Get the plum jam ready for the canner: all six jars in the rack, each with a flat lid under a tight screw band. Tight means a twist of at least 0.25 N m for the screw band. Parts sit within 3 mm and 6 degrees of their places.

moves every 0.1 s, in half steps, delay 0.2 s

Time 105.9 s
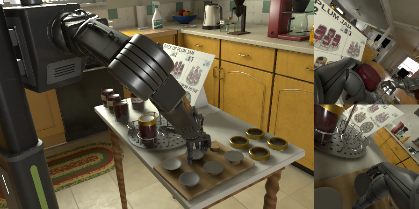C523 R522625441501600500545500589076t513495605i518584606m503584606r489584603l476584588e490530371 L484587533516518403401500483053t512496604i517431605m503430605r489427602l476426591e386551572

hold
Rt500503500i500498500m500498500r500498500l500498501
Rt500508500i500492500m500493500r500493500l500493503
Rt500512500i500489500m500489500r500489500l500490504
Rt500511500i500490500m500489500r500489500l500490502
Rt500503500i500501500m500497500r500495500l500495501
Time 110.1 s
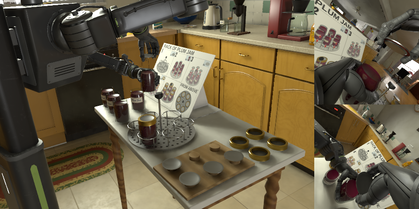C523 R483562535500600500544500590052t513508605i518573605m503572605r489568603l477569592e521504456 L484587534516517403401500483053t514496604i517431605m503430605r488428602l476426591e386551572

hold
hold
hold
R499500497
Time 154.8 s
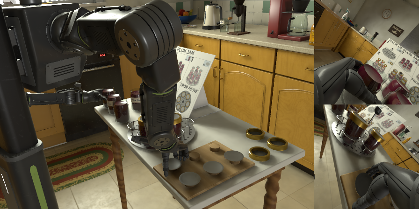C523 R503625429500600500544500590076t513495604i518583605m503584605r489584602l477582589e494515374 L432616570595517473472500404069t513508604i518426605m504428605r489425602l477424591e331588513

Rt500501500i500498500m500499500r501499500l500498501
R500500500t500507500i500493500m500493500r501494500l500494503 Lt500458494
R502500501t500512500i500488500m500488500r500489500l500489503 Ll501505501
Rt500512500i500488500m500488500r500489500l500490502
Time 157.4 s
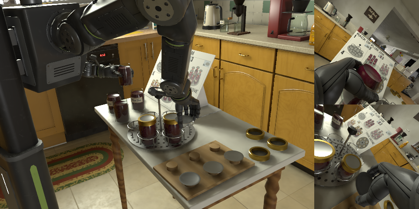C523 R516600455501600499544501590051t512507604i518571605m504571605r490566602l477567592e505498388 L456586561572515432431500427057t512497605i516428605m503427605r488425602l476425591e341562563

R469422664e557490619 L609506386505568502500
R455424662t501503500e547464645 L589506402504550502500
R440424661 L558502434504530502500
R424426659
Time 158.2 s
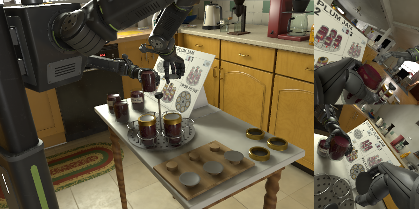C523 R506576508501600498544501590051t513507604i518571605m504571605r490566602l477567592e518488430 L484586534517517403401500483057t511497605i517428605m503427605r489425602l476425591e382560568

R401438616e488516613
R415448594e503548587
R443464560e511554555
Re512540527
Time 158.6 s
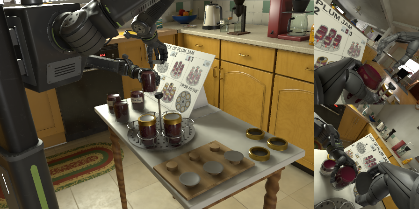C523 R490566529501600499544501590051t513507604i518571605m504571605r490566602l477567592e514485451 L484587534516517403401500483057t511497605i517428605m503427605r489425602l476425591e383560568

R489490510
R497494503502500501500
hold
hold
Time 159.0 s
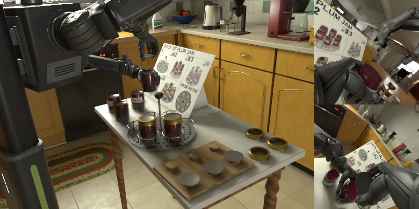C523 R483562536500600499544500590051t513507604i518571605m504571605r490566602l477567592e516491458 L484587534516517403401500483057t511497605i517428605m503427605r489425602l476425591e383560568

R498498499
hold
Lt499461495l501506501
R497498497 L497496497
R498498495
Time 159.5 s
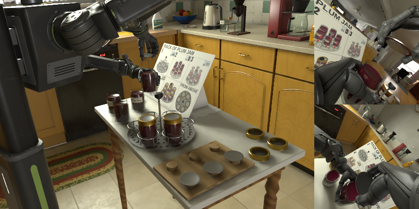C523 R483562536500600500544500590051t513507604i518571605m504571605r490566602l477567592e516491458 L484587534516517403401500483057t511497605i517428605m503427605r489425602l476425591e383560568

L497496497
Lt500460496m501515498l501507502
R497498497
hold
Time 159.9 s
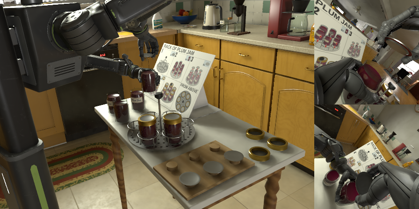C523 R483562536500600500544500590051t513507604i518571605m504571605r490566602l477567592e516491458 L484586534516517403401500483057t511497605i517428605m503427605r489425602l476425591e382560568

hold
R499518497 L498496499503500499500
R499536497
R499550497e510536513
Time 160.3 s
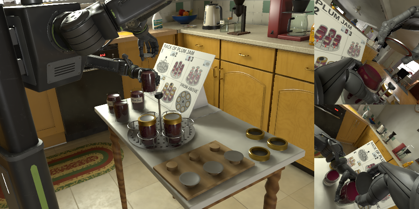C523 R483562536500600500544500590051t513507604i518571605m504571605r490566602l477567592e516491457 L484586534516517403401500483058t511499605i517428605m503427606r489426603l476425592e382560568

R502550496 L498498499503500499500t501460495l501506501
R500536496
R500520496
hold
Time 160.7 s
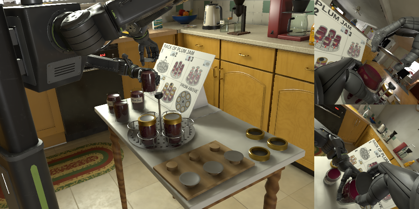C523 R483568536500600500544500590051t513507604i518571605m504571605r490566602l477567592e517495459 L484586534517518403401500483058t511498605i517428605m503428606r489426603l476425592e382560569

hold
hold
L498492499
L499486497
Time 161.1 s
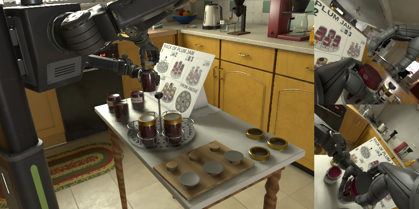C523 R483571535500600500544500590051t513507604i518571605m504571605r490566602l477567592e517497459 L484586534517518403401501483057t512498605i517428605m503428606r489426603l476425591e382560569

L499482497
L499484497
L498488499
hold
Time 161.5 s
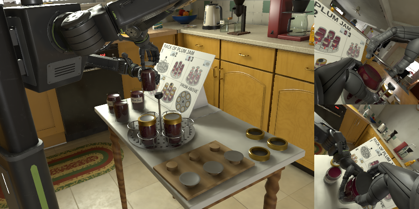C523 R484571536500600500544500590051t513507604i518571605m504571605r490566602l477567592e517497460 L484585534517518403401501483057t512498605i517428605m503428606r489426603l476425591e382559569

hold
hold
Rt500502500i500498500 L499494497
R499500497t500501500i500499500
Rt500499500i500501500m500501500r500501500l500501500 L499492497
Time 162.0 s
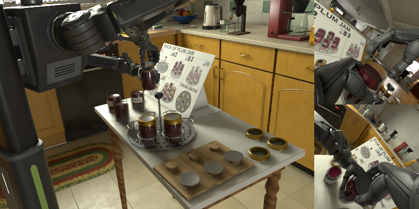C523 R484571536500600500544500590051t513507604i518571605m504571605r490566602l477567592e517497459 L484584534517518403401501483057t512498605i517428605m503428606r489426603l476425591e382558570

Rt500499500i500501500m500502500r500502500l500502500 L498490499t501460495l501507501
Rt500498500i500502500m500503500r500503500l500503500 L498488499
Rt500497500i500503500m500503500r500503500l500503500 L498486499e505488504
Rt500494500i500506500m500506500r500507500l500507499 L498486499e506484507
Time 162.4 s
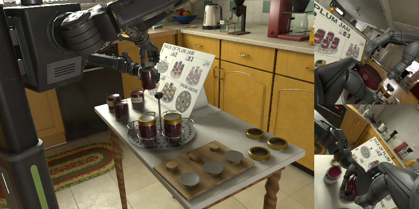C523 R484571535500600500544500590054t513506604i518572605m503572605r490567602l477569592e517497459 L484583534517518403401501483057t512498605i517428605m503428606r489426603l476426591e382558570

Rt500493500i500509500m500507500r500513500l500511497 Le506484507
Ri500507500m500506500
Ri500502500
hold
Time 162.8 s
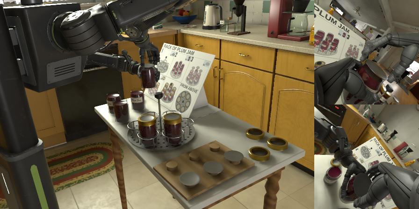C523 R484571535500600500544500590068t513499604i518581605m503579605r489578603l477579590e517497459 L484582534517518403401501483057t512498605i517428605m503428606r489426603l476426591e382556571

hold
R498480499t500497500i500502500m500503500r500503500l500502499
R502460496t500495500i500505500m500505500r500505500l500504498
R514434489
R529420480
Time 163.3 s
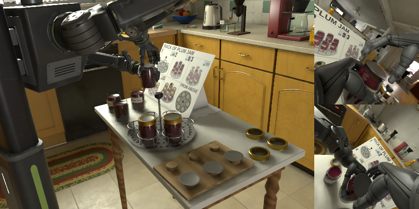C523 R484570535500600500544500590072t513497604i518582605m503582605r489582602l477582589e517497459 L484582534517518403401501483057t512498605i517428605m503428606r489426603l476426591e382555571

R547428468
R554446462
R544468469
hold
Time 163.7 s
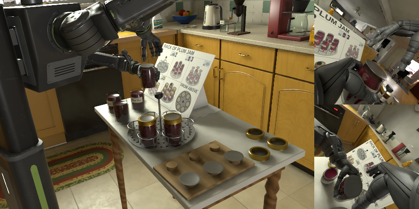C523 R487560533500600500544500590081t513493604i518586605m503586605r489586602l477585587e517491452 L484582534517518403401501483057t512498605i517428605m503428606r489426603l476426591e382555571

hold
hold
L496496498
hold
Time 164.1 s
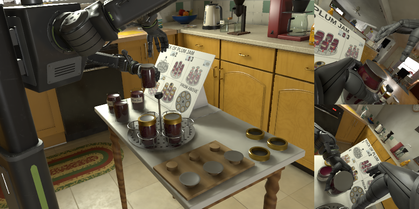C523 R493556530500600500544500590081t513493604i518586605m503586605r489586602l477585587e518490445 L484582534517518403401501483057t512498605i517428605m503428606r489426603l476426591e382556571

R499498497
hold
R509496495
R534492487500502496500
R572486471500506491500
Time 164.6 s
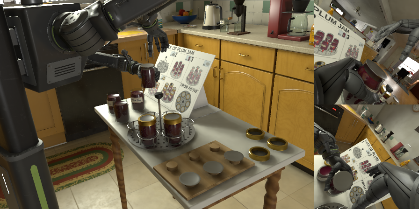C523 R493556530500600500544500590081t513493604i518586605m503586605r489586602l477585587e518490445 L484582534517518403401501483057t512498605i517428605m503428606r489426603l476426591e382555571

R617480449498508486500
R655478422494510484500
R684480391492510483500
R696490357489510484500
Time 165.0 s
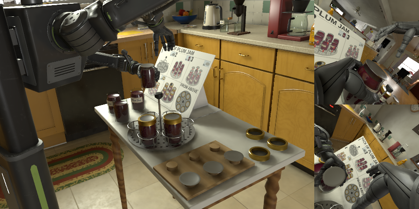C523 R502555527503600499545499589081t513493604i518586605m503586605r489586602l477585587e519491438 L484582534517518403401501483057t512498605i517428605m503428606r489426603l476426591e382555571

R696508328490508489500
R679534308489506495500
R650564299490500502500
R614594306493494506500
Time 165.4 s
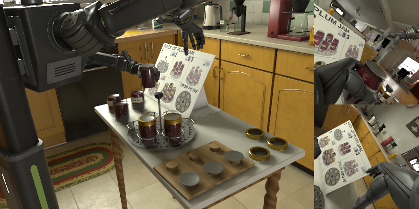C523 R532553508511599495550499587081t513493604i518586605m503586605r489586602l477585587e519498415 L484582534517518403401501483057t512498605i517428605m503428606r489426603l476426591e382555571

R575620325498486510500e437656391
R540636356503482512500e432658417
R511638391507478514500e433650444
R488632427510476513500e439636469
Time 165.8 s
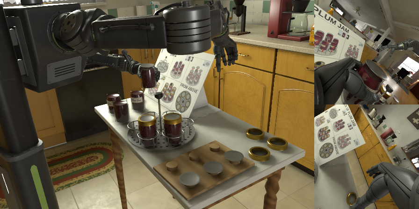C523 R553564479508599492548503588081t513493604i518586605m503586605r489586602l477585587e512520392 L484582533517518403401501483057t512498605i517428605m503428606r489426603l476426591e382555571

R475614456509478510500e449612486
R473588477508482506500e460586496
R479558488507488503500e473556501
hold
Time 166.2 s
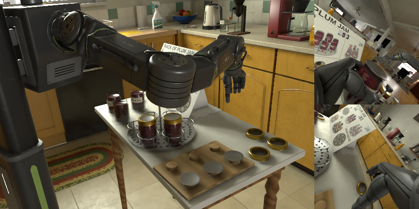C523 R554585464502600497537502593081t513493604i518586605m503586605r489586602l477585587e502542384 L484582533517518403401501483057t512498605i517428605m503428606r489426603l476426591e382556571

Lm501514497l501508502
hold
hold
Ll501506501
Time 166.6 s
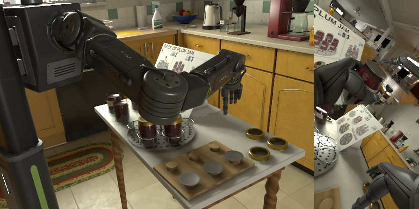C523 R552593463500600500532500595081t513493604i518586605m503586605r489586602l477585587e498549384 L484582534517518403401501483057t512498605i517428605m503428606r489426603l476426591e382555571

hold
hold
hold
R496498500
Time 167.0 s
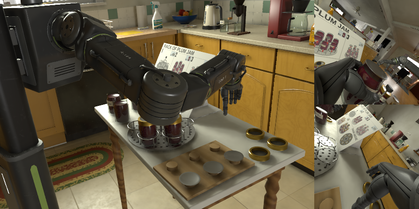C523 R552593463500600500532500595081t513493604i518586605m503586605r489586602l477585587e498549384 L484582534517518403401501483057t513498605i517428605m503428606r489426603l476426592e382555571

hold
hold
R496496500
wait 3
R510508487
R527520473
R556540448 Lt499459495r500507500l502507501
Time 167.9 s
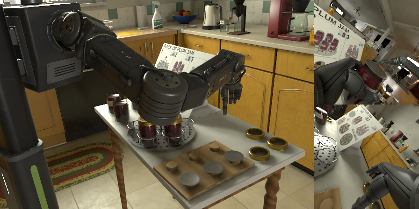C523 R552592463500600500532500595081t513493604i518586605m503586605r489586602l477585587e498549384 L484582534517518403401501483057t513498605i517428605m503428606r489426603l476426591e382555571

R580556428
R595574413
R599584410498500499500
R581588426
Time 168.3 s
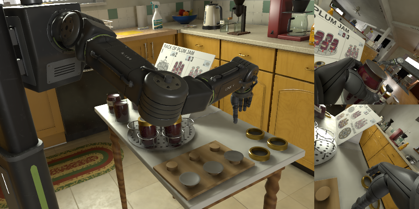C523 R561599456500600500532500595081t513493604i518586605m503586605r489586602l477585587e498551385 L484582534517518403401501483057t513498605i517428605m503428606r488426603l477426591e382555571

R556582448
R528558471
hold
R502512495
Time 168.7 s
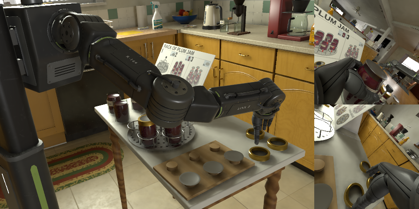C523 R573612445499600500532500595081t513493604i518586605m503586605r489586602l477585587e502555392 L484582533517518403401501483057t513498605i517428605m503428606r488426603l477426591e382555571

hold
hold
Li501523497m500513498r501507499l500507502
R496502500
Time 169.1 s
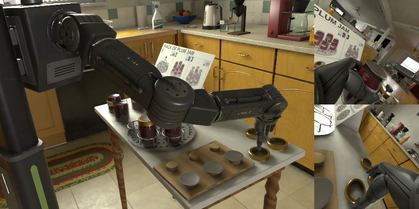C523 R575615444500600500532500595081t513493604i518586605m503586605r489586602l477585587e502557394 L484582534517518403401501483057t513498605i517428605m503428606r488426603l477426591e382555571

R496518500
R495536502
R495550502
R497554501501500498500
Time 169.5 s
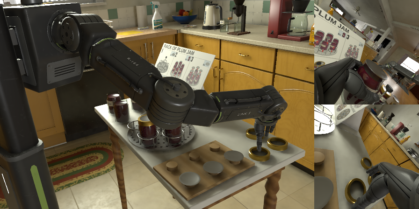C523 R575617444500600500532500595081t513493604i518586605m503586605r489586602l477585587e502557394 L484582534517518403401501483057t513498605i518428605m503427606r489426602l476426592e382555571

R496548500
R497538501
R496524500
Ll502507501
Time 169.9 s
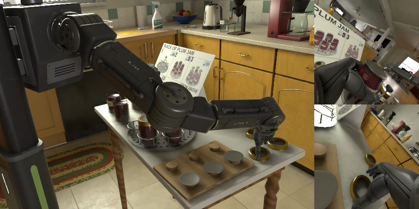C523 R574625444500600500532500595081t513493604i518586605m503586605r489586602l477585587e502562398 L484582534517518403401501483057t513498605i518428605m503427606r489426602l476426592e382555571

hold
hold
hold
Rt500503500i499498500m500497500r500498500
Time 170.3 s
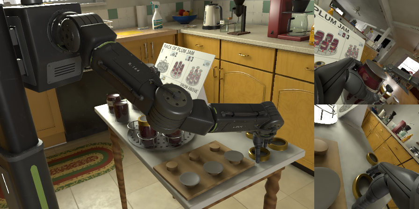C523 R574627444500600500532500595081t513493604i518586605m503586605r489586602l477585587e501563399 L484582534517518403401501483057t513498605i518428605m503427606r489426602l477426591e382555571

Rt500506500i499496500m500495500r500496500l500498501
Ri500496500m500495500r500496500
Rt500505500i500496500m500495500r500496500
Rt500505500i500495500m500495500r500496500
Rt500506500m500495500r500496500l500499501
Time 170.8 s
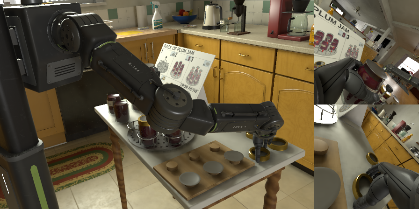C523 R574627444500600500532500595070t513498604i518582605m503581605r490582602l477584588e501563399 L484582534517518403401501483057t513498605i518428605m503427606r489426602l477426591e382555571

Rt500505500i500496500m500495500r500496500
Rt499500500i500496500m500499500r500496500l500498501
Ri500496500r500496500l500496502
Rt500507500i500499500m500499500r500495500l500492503
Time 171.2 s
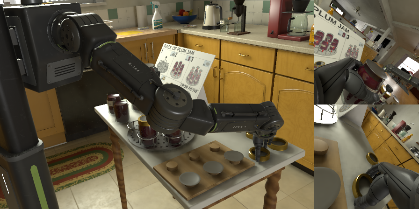C523 R574627444500600500532500595063t513502604i517577605m503577605r490577602l477582589e501563399 L484582534517518403401501483057t513498605i518428605m503427606r489426602l477426591e382555571

Rt501516500i500497500m500497500r500497500
Rt502522499i500493500m500495500
Ri500491501m500494500r500498500
Rt500520499i500489501m500492500l500498500
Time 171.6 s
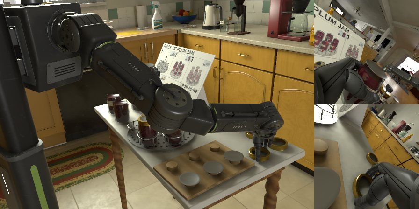C523 R574627444500600500532500595061t513503604i518577605m503578605r489574602l477574592e501563399 L484582534517518403401501483057t513498605i518428605m503427606r489426602l477426591e382555571

Rr500497500
Ri499489500 Li500523497m501513497l500507502
hold
hold
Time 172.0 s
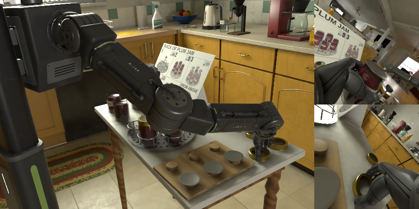C523 R574627444500600500532500595060t514504605i518576606m503577605r489574602l477572592e501563399 L484582534517518403401501483057t513498605i518428605m503427606r489426602l477425591e382555571

R498480499
R496460500500498500500
R491440505500496500500
R483424514500492500500
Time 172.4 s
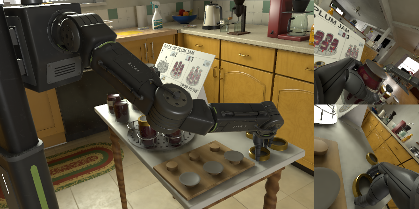C523 R574626444500600500532500595060t513504605i517576606m503577605r489573602l477572592e501563399 L484582534517518403401501483057t512498605i518428605m503427606r489426602l476425592e382555571

R463406534501480498500
R443388556502466496500e505452463
R420382576503450497500e507450468
R405384591503438497500
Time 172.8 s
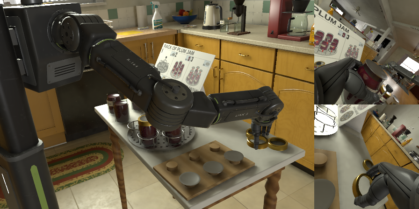C523 R572615447501600500527500596060t513504605i517576606m503577605r489573602l477572592e501558394 L484582533516518403401501483057t512498605i518428605m503427606r489426602l476425592e382555571

R394392602503428497500
R389400608506422496500e533460515
R385408611506416496500e543452526 Lr501507500l502506501
R383414612508410497500t499520498i500490500m501493499r501497500e552448540
